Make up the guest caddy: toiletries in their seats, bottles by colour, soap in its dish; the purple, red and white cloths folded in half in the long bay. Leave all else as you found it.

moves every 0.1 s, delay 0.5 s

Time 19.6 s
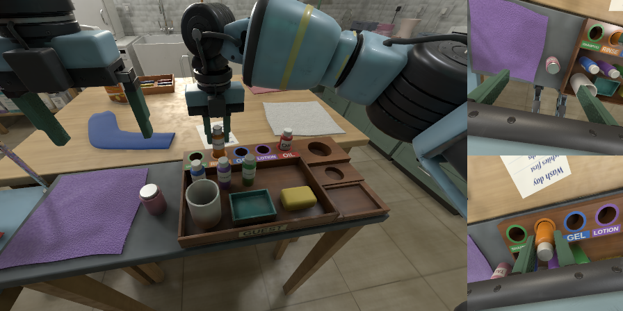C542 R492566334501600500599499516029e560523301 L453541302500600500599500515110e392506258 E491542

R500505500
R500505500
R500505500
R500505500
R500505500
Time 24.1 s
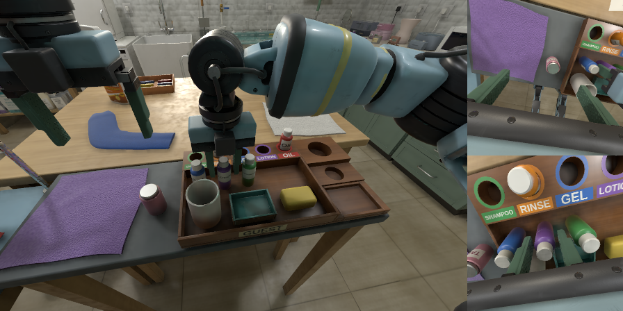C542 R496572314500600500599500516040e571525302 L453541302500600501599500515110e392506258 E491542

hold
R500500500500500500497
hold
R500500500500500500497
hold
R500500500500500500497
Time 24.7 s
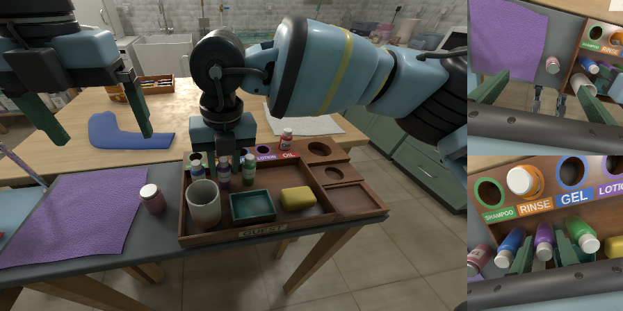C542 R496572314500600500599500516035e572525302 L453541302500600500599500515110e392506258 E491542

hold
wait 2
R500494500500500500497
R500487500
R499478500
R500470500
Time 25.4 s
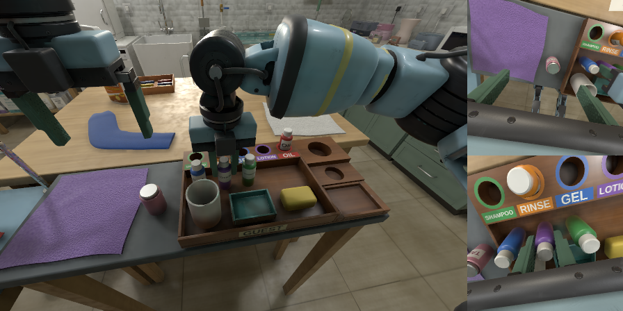C542 R496572314500600500599500516029e572525302 L453541302500600500599500515110e392506258 E491542

R500464500
R501463501
R506467507
R513473514
R521485521e510493497
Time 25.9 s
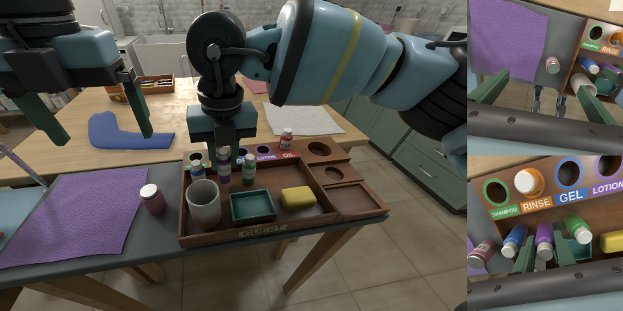C542 R496566314500600500599500516029e571523301 L453541302500600500599500515110e392506258 E491542

R526495525e516498498
R528500527
R528501528
R527501528
R526502527
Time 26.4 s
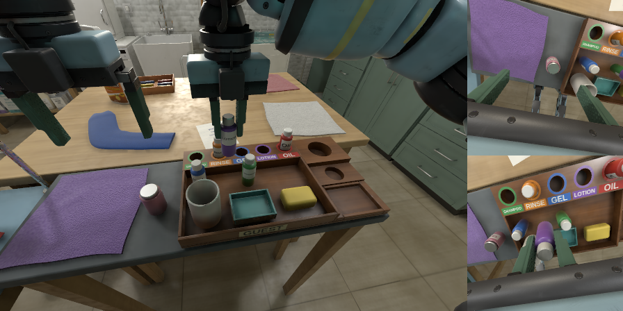C542 R500548318500600500599500516029e571515299 L453541302500600501599500515110e393506258 E491542

R523510523
R517521517
R509529509
R503530502
R500524500
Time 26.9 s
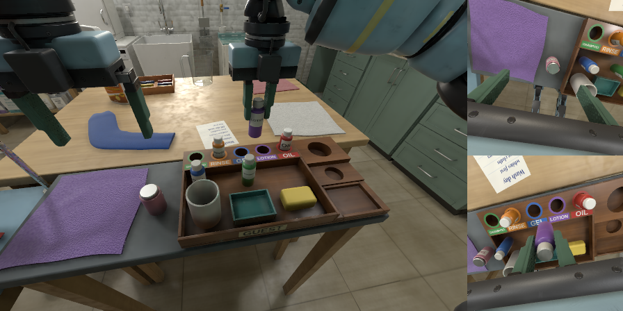C542 R515548333500600500599501516029e579517298 L453541302500600501599500515110e392506258 E491542

R499516500
R500507500
hold
R500500499
hold
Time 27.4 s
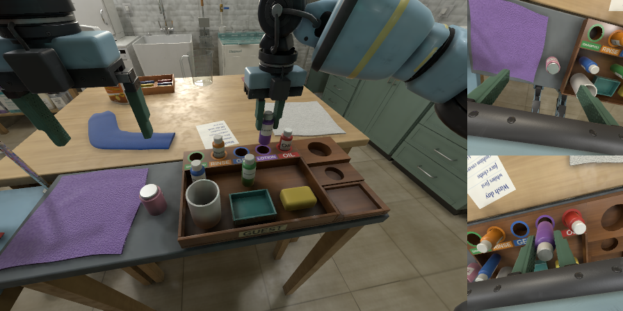C542 R522561339500600500599500516029e584523299 L453541302500600500599500515110e392506258 E491542

hold
R500502499
R500503499
R500505499
R500505499
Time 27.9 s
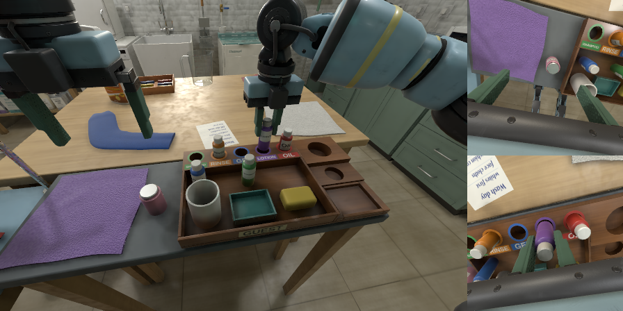C542 R521564339500600500599500516029e585526300 L453541302500600501599500515110e392506258 E491542

R500505500
R500505500
R500506500
R500506500e502499499
R500505500
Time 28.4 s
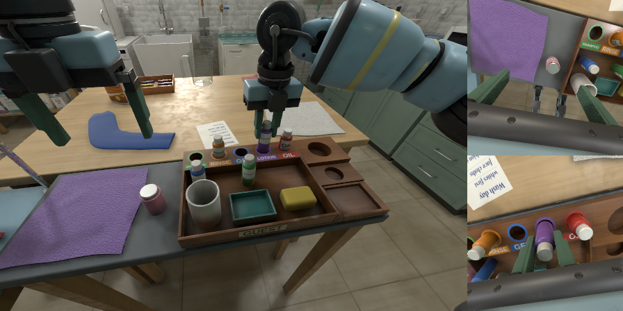C542 R521566338500600500599500516029e586526300 L453541302500600500599500515110e392506258 E491542

R500504500
R500505500
R500506500
R500506500
R500505500
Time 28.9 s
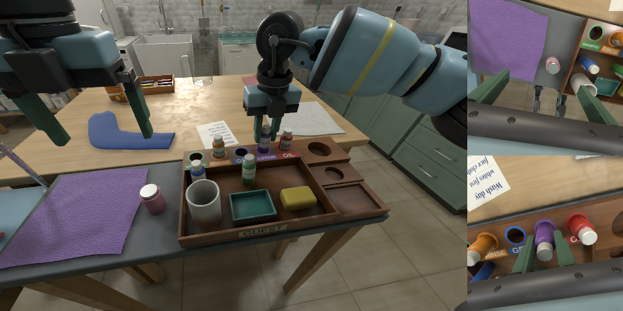C542 R521569338500600500599500516029e586527300 L453541302500600500599500515110e392506258 E491542

R500505500
R500505500
hold
R500500500
hold
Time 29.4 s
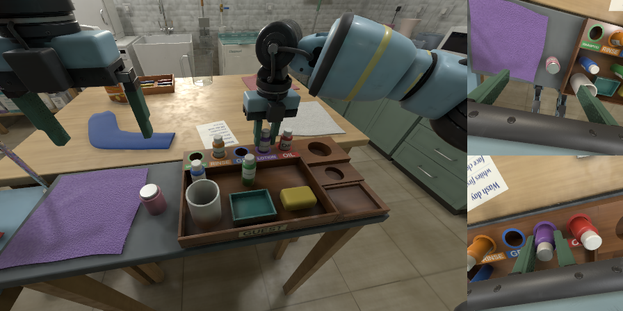C542 R521572338500600500599500516029e587528300 L453541302500600501599500515110e392506258 E491542

hold
hold
hold
hold
R500500500500500500511
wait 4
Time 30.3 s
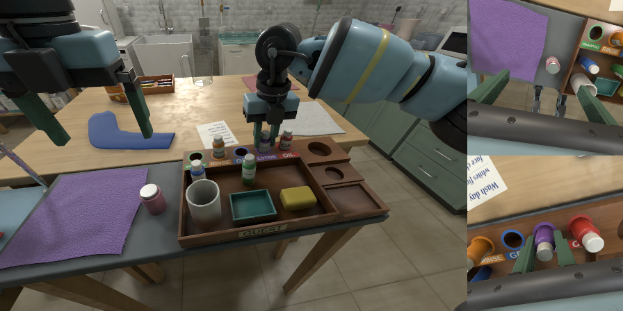C542 R521573338500600500599500516029e587529300 L453541302500600500599500515110e392506258 E491542

hold
R500497500 L497500500500502500500
R500493500 L494500499500505500493
R500487500 L489501498500510500500
R500483500 L485502498500513500489
R499480500 L482502498500515500500
R499479500 L480502497499516500495
R499479499 L480502497499516500500
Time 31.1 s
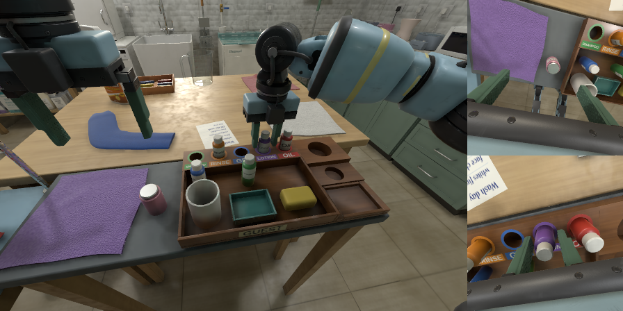C542 R521572338500600500599500516040e587529300 L452541302500600500599500514110e392506258 E491542

R499481497 L479502497500516500495
R497485493 L480502497500517500500
R495491489 L483502497500517500496e490505492
R492496486 L484503498500516500500e491504492
R491499483 L484503498500516500496
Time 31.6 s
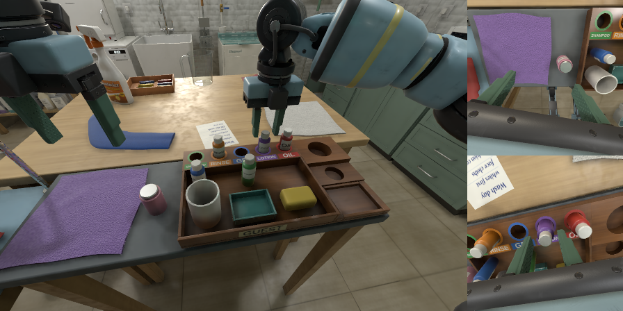C542 R521563338500600500599500516040e585525299 L444541301500600500599500489092e386510255 E491542

R491500482 L484504498500517500500
R491500482 L483503498500517500496
R490500481 L483503498500516500500
R490500481 L483503498500516500496
R491500481 L484504498500517500500
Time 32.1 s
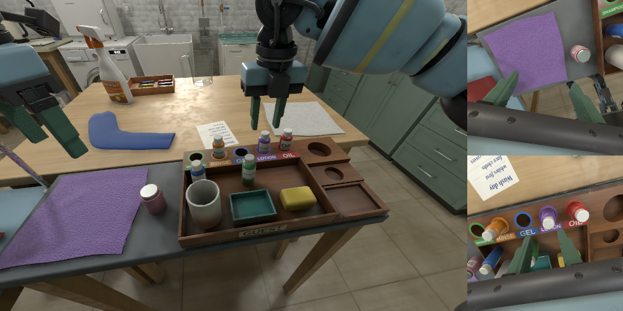C542 R519556334500600500599500516040e584521299 L434543300500600500591500459083e380514251 E491542

R492501483 L485503498500517500495
R493503486e497498500 L484503498500516500500
R494507488e498499500 L483504498500516500495e493504491
R496513492e500503501 L481506497500516500500
R498518496 L481506497500517500495
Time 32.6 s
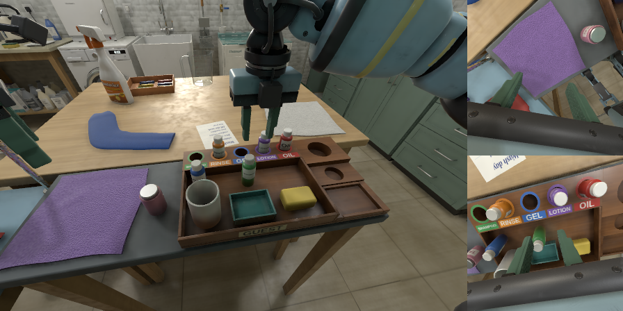C542 R514556324500600500599500516040e584521299 L424545299500600500574500433071e375519247 E491542

R499521499 L481507498500517500500
R500521500 L481506498500516500496
R500520500 L482506498500515500500
R500517500 L485505498500514500500
R500513500 L489504499500511501500
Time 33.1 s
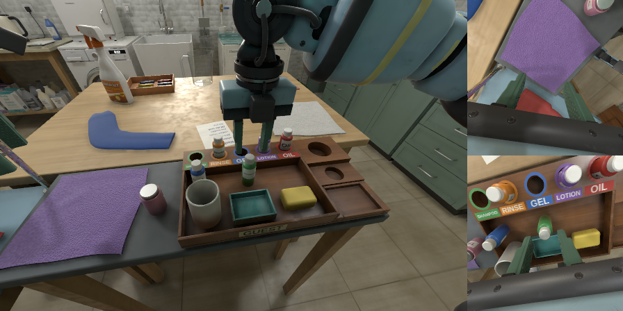C542 R510559317500600500599500516040e583520299 L415547298501600500550500413061e371522242 E491542

R500509500 L492503499500507501500
L496502499500503500500
R500501500 L499500499500501500497
L501500500500500500497
hold
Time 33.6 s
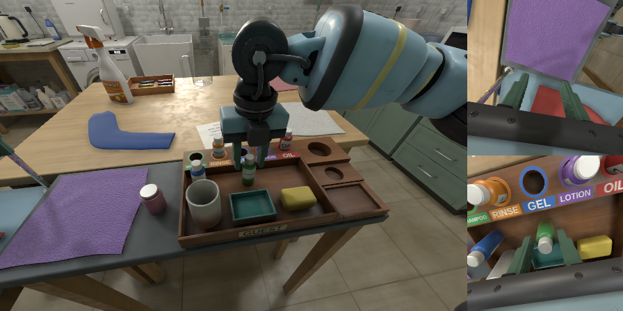C542 R510570316500600500599500516040e584526300 L406550296501600500522500403052e367526237 E491542

hold
hold
R500500500500499500497
hold
R500500500500500500497
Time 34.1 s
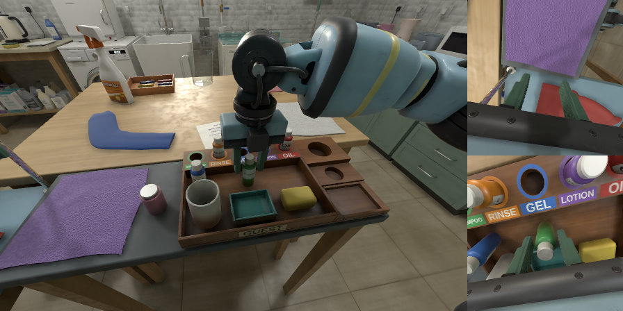C542 R510572316500600500599500516040e584527300 L404551296500600500516500401049e367527236 E491542

hold
R500500500500500500497
hold
R500500500500500500497
hold
R500500500500500500497
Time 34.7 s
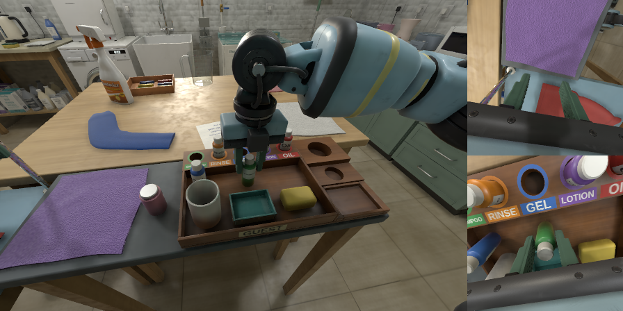C542 R510572317500600500599500517034e584527300 L404551296500600500516500401049e367527236 E491542

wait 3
R500495500
R500488500
R500477500
R500469500
R500465500e496479495
R499464501500501499500
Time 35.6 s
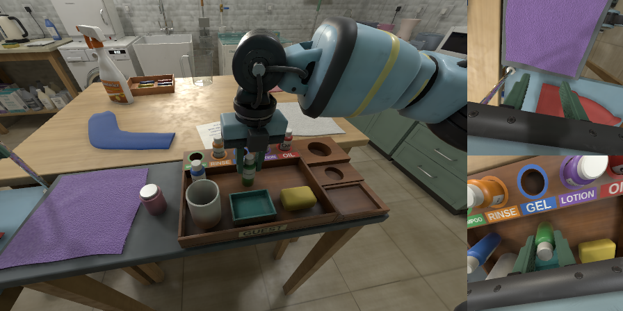C542 R510572316500600500599500516029e584527300 L404551296500600500516500401049e367527236 E491542

R491467504
R481474509
R473486513 L499500500
R467495516
R465500517
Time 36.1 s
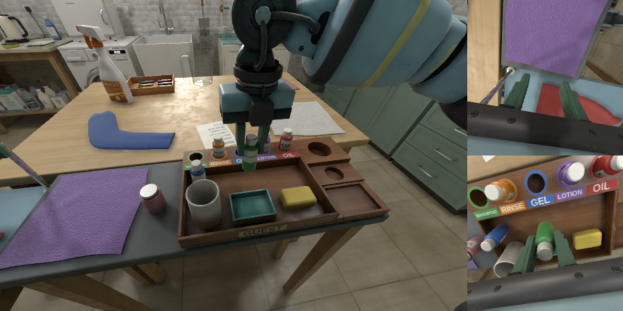C542 R510557317500600500599500516029e583521299 L404551296500600500516500401049e367527236 E491542

R465501517
R465501516
R466503516
R471511514
R478521511
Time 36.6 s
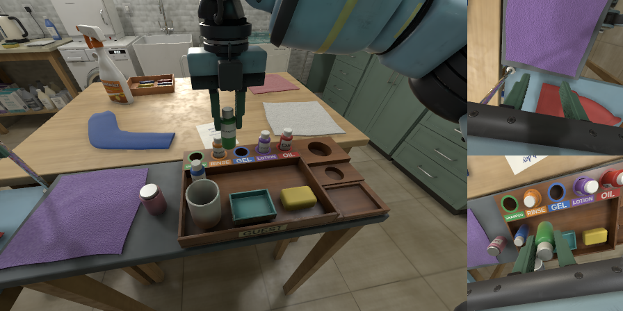C542 R497548323501600499599499516029e568515299 L404551296500600500516500401049e367527236 E491542

R488529506
R496531502
R501525500
R501516500
R500507500
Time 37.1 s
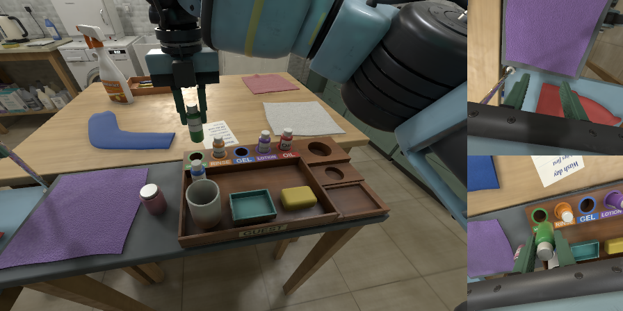C542 R480551331501600499599499516029e547516297 L404551296500600500516500401049e367527236 E491542

hold
R500500500
hold
hold
R499501500
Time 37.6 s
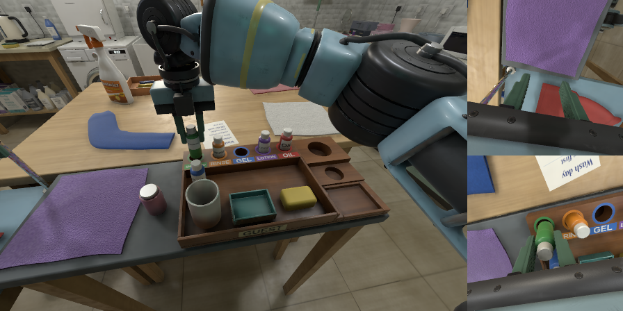C542 R478564332501600500599499516029e545523299 L404551296500600500516500401049e366527236 E491542

R499503500
R499505500
R500506500
R500506500
R500505500
R500505500
R500505500
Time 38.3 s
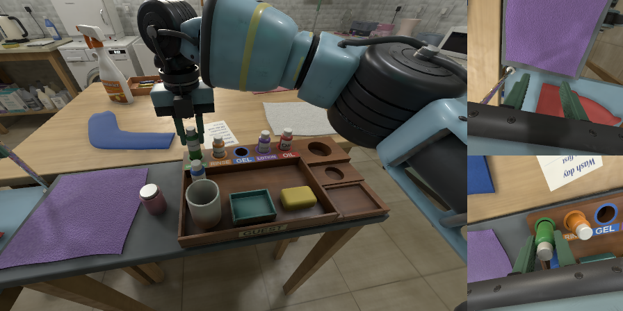C542 R478565332501600500599499516029e545523299 L404551296500600500516500401049e367527236 E491542

R500505500
R500505500
R500505500
R500505500
R500505500
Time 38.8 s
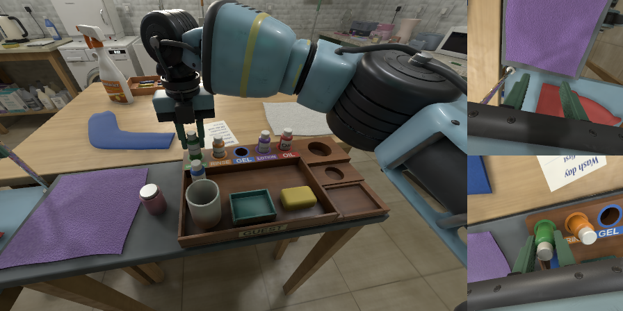C542 R478568332501600500599499516029e546525300 L404551296500600500516500401049e367527236 E491542

R500505500
R500505500
R501504500e503500500
R500500500
hold
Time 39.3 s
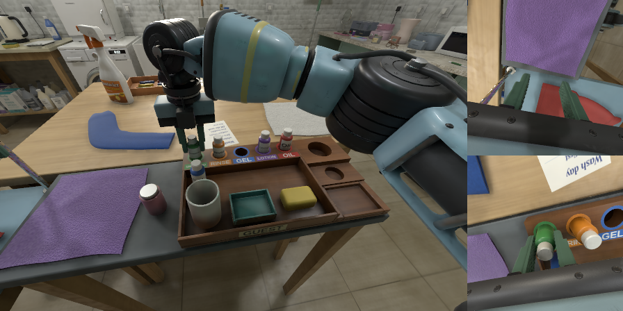C542 R478571332501600500599499516029e546527300 L404551296500600500516500401049e367527236 E491542

hold
hold
hold
hold
R500500500500500500511
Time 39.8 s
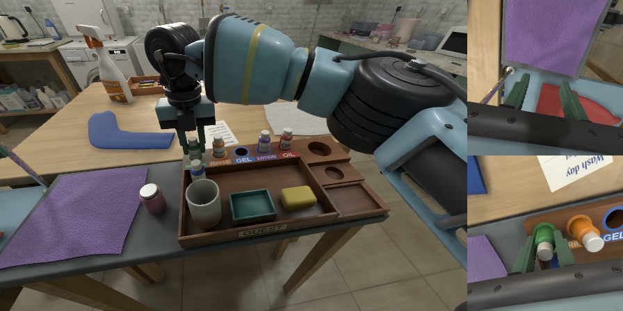C542 R478572332501600500599499516029e547527300 L404550296500600500516500401049e367527236 E491542

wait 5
R500495500
R500490500
R500483500
R500477500500500501500
R501472499
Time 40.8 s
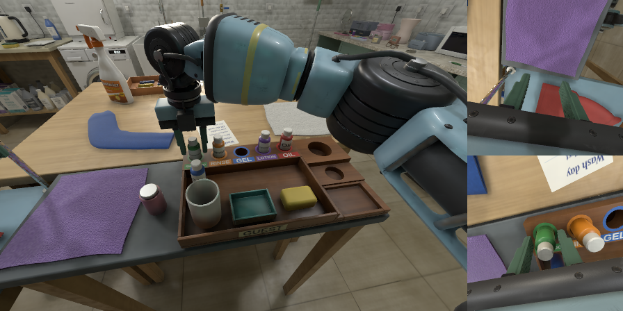C542 R478572332501600500599499516040e546527300 L404550296500600500516500401049e367527236 E491542

R502473496
R503479487
R506489477
R508495472
R508499471
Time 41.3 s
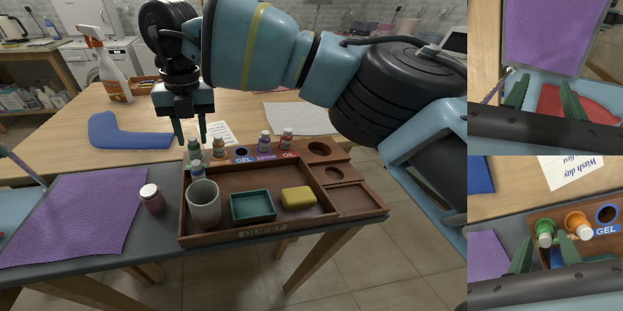C542 R478564332500600500599500516040e546523299 L404550296500600500516500401049e367527236 E491542

R508503471
R507508474
R505517483
R502526492
R500529498499500500500
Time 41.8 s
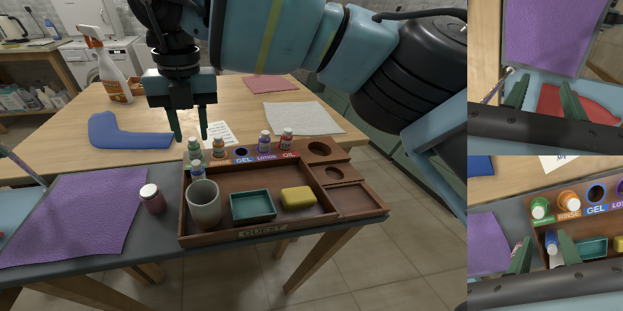C542 R480556322499600500599501516040e551518299 L404550296500600500516500401049e366527236 E491542

R500526500
R500519500
R500513500
R500506500
R500502500
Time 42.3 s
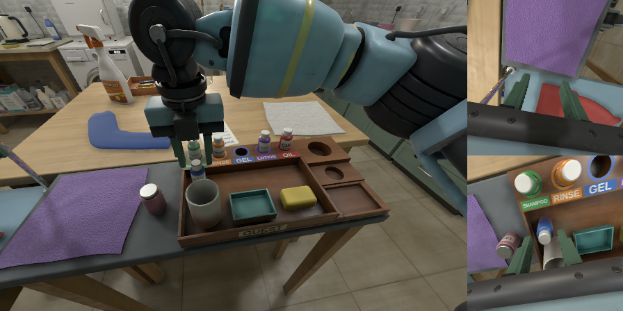C542 R483564312499600500599500516040e558521301 L404550296500600500516500401049e367527236 E491542

hold
hold
R500500500500500500497
hold
R500500500500500500497
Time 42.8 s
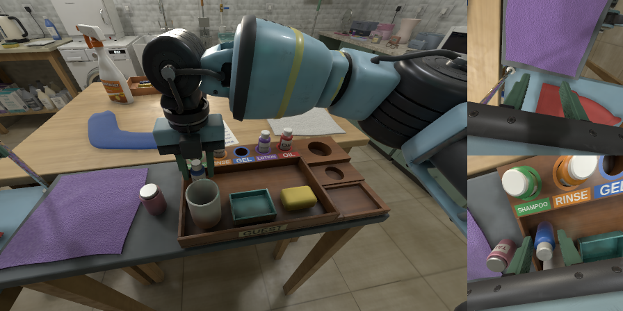C542 R483572312499600500599501516040e558526302 L404550296500600500516500401049e367527236 E491542

hold
R500500500500500500497
hold
R500500500500500500497
hold
R500500500500500500497
hold
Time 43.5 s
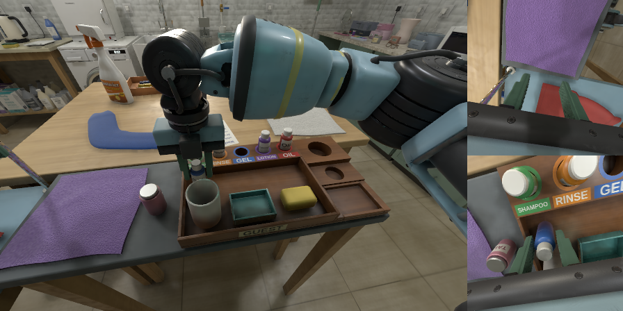C542 R483572312499600500599501516035e558526302 L404550296500600500516500401049e367527236 E491542

hold
R500500500500500500497
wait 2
R500494500
R500487500
R500478500
R500471500
R500465500500499499500
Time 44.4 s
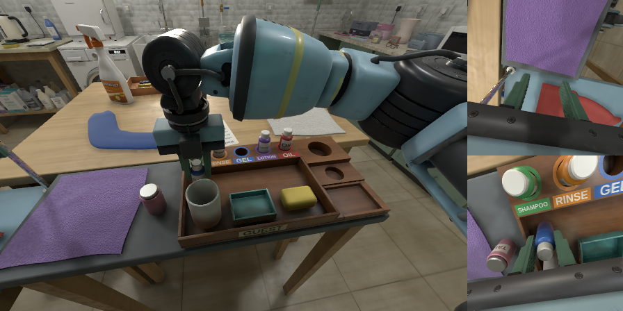C542 R483572312499600500599501516029e558526302 L404550296500600500516500401049e367527236 E491542

R500464501
R505467507
R513473513
R520484520
R525495525e518496500
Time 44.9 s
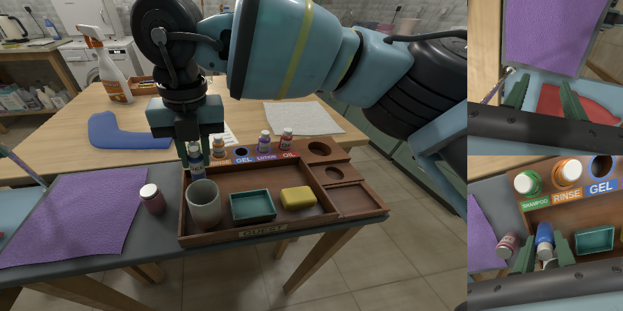C542 R483562312500600500599501516029e558522301 L404550296500600500516500401049e367527236 E491542

R527500528e520492498
R527500528e518493498
R527500527e516500500
R525502526501500500500e514503501
R522511522
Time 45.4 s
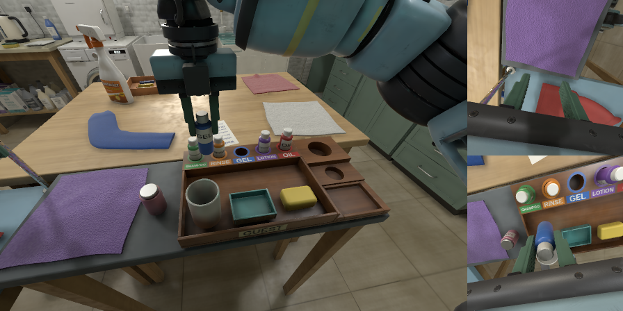C542 R489548319500600499599500516029e559515299 L404550296500600500516500401049e367527236 E491542

R516521517
R509529509
R503530503
R500524500
R500516499
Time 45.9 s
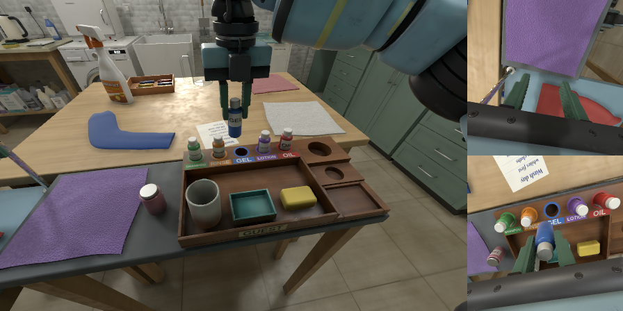C542 R504549333500600500599500517029e568514298 L404551296500600500516500401049e367527236 E491542

R500507499
R500502500
hold
hold
hold
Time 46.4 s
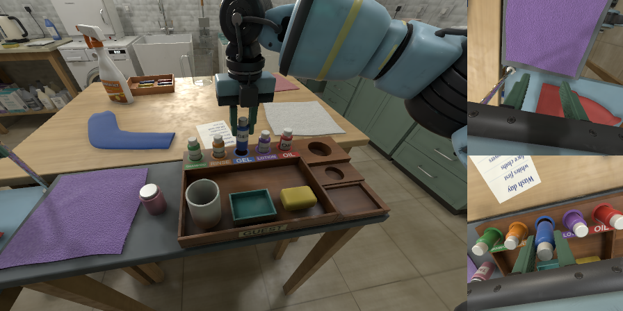C542 R507563336500600500599500517029e573521300 L404551296500600500516500401049e367527236 E491542

R499502500
R499504500
R500505500
R500505500
R500505500
R500505500
R500505500
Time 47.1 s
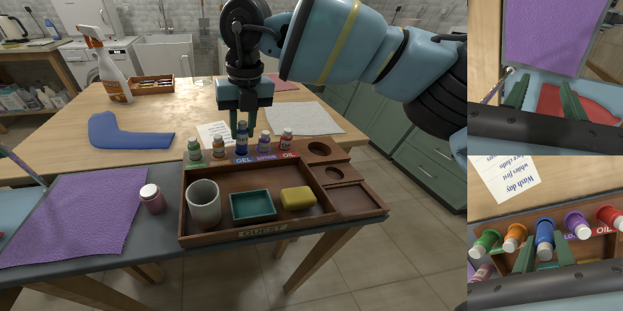C542 R507564336500600500599500517029e573523301 L404551296500600500516500401049e367527236 E491542

R500505500
R500505500
R500506500
R500506500
R500505500
